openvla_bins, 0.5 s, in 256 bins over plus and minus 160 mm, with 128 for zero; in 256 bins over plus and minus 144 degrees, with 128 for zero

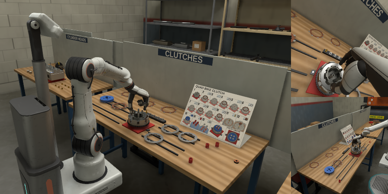R -47 83 1536, -2 93 36, 82 -19 53, 55, tips 21 14 177, 22 119 178, 9 62 105, -14 57 94, -30 55 85. Base. Camera 755, 2 -93 -36

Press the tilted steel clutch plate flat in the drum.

128 128 128 128 133 130 104 128 128 128 128 128 128 128 128 128 128 128 128 128 128 128 128 128 128
